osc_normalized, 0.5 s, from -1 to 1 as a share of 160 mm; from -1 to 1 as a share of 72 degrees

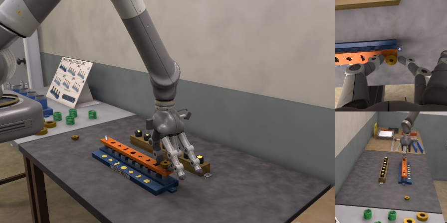R 457 -251 942, 0 -1 -100, -16 -99 1, 37, tips 0 -31 175, 30 125 157, 0 29 178, -30 125 157. Camera -182 -915 1382, 67 69 -29, 71 -70 0

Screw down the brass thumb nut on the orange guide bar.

[-0.002, -0.003, 0.000, -0.005, -0.003, 0.823, 0.52, 0.000, 0.000, 0.000, 0.000, 0.000, 0.000, 0.000, 0.000, 0.000, 0.000, 0.000, 0.000]
